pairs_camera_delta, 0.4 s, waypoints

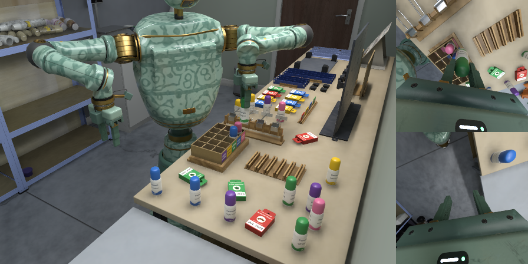R -289 25 1035, 2 88 48, 79 28 -54, 51. L 181 -113 1205, 2 88 47, 23 45 -86, 31. Base. Camera 697, -2 -88 -48

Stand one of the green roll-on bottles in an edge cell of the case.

R: rotation rx=+0.0 ry=+0.0 rz=-0.1 | L: position x=-133 y=+1 z=+16 rotation rx=+0.7 ry=+0.2 rz=+0.6 grip=-5 | base forward=+0 left=+0 turn_left=+0.0
